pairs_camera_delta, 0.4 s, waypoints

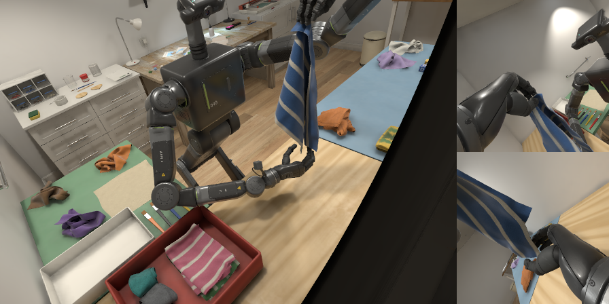R 263 -14 954, 43 -75 50, 87 20 -46, 35, tips 15 24 124, 21 73 125, 4 74 126, -12 73 122, -27 75 109. L 194 -333 662, -54 73 42, 81 32 49, 0, tips 17 -45 122, 21 -59 126, 4 -56 125, -12 -52 122, -27 -54 109. Base. Camera 1619, -17 -75 -64

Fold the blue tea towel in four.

R: position x=+0 y=+0 z=+0 grip=-12 thumb thumb_x=+0 thumb_y=+10 thumb_z=-1 index index_x=+0 index_y=-7 index_z=-1 middle middle_x=+0 middle_y=-5 middle_z=-1 ring ring_x=+0 ring_y=-4 ring_z=+0 little little_x=+0 little_y=-4 little_z=+0 | L: position x=+0 y=+0 z=+0 grip=+1 thumb thumb_x=+1 thumb_y=-14 thumb_z=-6 index index_x=-1 index_y=+13 index_z=-5 middle middle_x=+0 middle_y=+5 middle_z=-3 ring ring_x=+0 ring_y=+0 ring_z=+0 little little_x=+0 little_y=+0 little_z=+0 | base forward=+0 left=+0 turn_left=+0.0
